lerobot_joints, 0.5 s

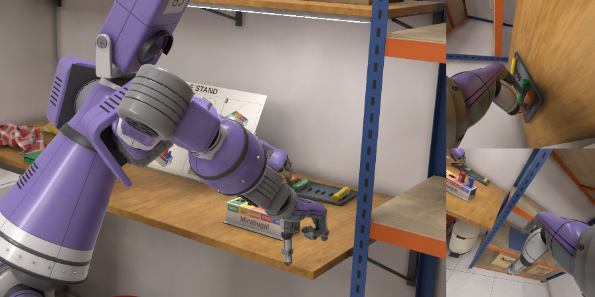R joints 60 123 -66 139 8 -6 86, 354 -352 978, 24 6 -97, 93 26 25, 61, tips 15 -5 125, 15 98 125, 6 44 74, -10 40 66. L joints 101 58 -95 90 39 -23 -8, 653 294 894, 60 37 -71, -53 85 0, 15, tips 15 -26 124, 16 -68 126, 6 -44 74, -10 -40 66. Torso joints 426. Base. Camera -376 -1534 1561, 40 88 -27, 91 -41 2
{"right_j1.pos": 59.6, "right_j2.pos": 123.0, "right_j3.pos": -65.7, "right_j4.pos": 139.4, "right_j5.pos": 7.9, "right_j6.pos": -6.3, "right_j7.pos": 85.7, "right_grip.pos": 63, "right_thumb_x.pos": 15.0, "right_thumb_y.pos": -4.7, "right_thumb_z.pos": 124.5, "right_index_x.pos": 15.0, "right_index_y.pos": 98.1, "right_index_z.pos": 125.4, "right_middle_x.pos": 6.3, "right_middle_y.pos": 43.8, "right_middle_z.pos": 74.4, "right_ring_x.pos": -10.2, "right_ring_y.pos": 40.3, "right_ring_z.pos": 65.6, "left_j1.pos": 100.9, "left_j2.pos": 58.3, "left_j3.pos": -95.1, "left_j4.pos": 90.3, "left_j5.pos": 39.3, "left_j6.pos": -23.2, "left_j7.pos": -8.1, "left_grip.pos": 16, "left_thumb_x.pos": 14.6, "left_thumb_y.pos": -25.7, "left_thumb_z.pos": 124.0, "left_index_x.pos": 15.5, "left_index_y.pos": -67.7, "left_index_z.pos": 125.5, "left_middle_x.pos": 6.3, "left_middle_y.pos": -43.8, "left_middle_z.pos": 73.9, "left_ring_x.pos": -9.9, "left_ring_y.pos": -40.4, "left_ring_z.pos": 66.2, "t1.pos": 425.8, "forward.pos": 0.0, "left.pos": 0.0, "turn_left.pos": 0.0}

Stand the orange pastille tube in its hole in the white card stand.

{"right_j1.pos": 59.6, "right_j2.pos": 123.0, "right_j3.pos": -65.7, "right_j4.pos": 139.4, "right_j5.pos": 7.9, "right_j6.pos": -6.4, "right_j7.pos": 85.7, "right_grip.pos": 63, "right_thumb_x.pos": 15.1, "right_thumb_y.pos": -4.8, "right_thumb_z.pos": 124.5, "right_index_x.pos": 15.1, "right_index_y.pos": 97.9, "right_index_z.pos": 125.4, "right_middle_x.pos": 6.3, "right_middle_y.pos": 43.9, "right_middle_z.pos": 73.8, "right_ring_x.pos": -10.2, "right_ring_y.pos": 40.2, "right_ring_z.pos": 65.2, "left_j1.pos": 97.9, "left_j2.pos": 56.7, "left_j3.pos": -94.2, "left_j4.pos": 86.9, "left_j5.pos": 36.9, "left_j6.pos": -20.8, "left_j7.pos": -7.2, "left_grip.pos": 16, "left_thumb_x.pos": 14.7, "left_thumb_y.pos": -25.9, "left_thumb_z.pos": 124.1, "left_index_x.pos": 15.5, "left_index_y.pos": -66.6, "left_index_z.pos": 125.5, "left_middle_x.pos": 6.3, "left_middle_y.pos": -43.9, "left_middle_z.pos": 73.8, "left_ring_x.pos": -9.9, "left_ring_y.pos": -40.4, "left_ring_z.pos": 65.9, "t1.pos": 425.7, "forward.pos": -0.1, "left.pos": 0.1, "turn_left.pos": 0.0}
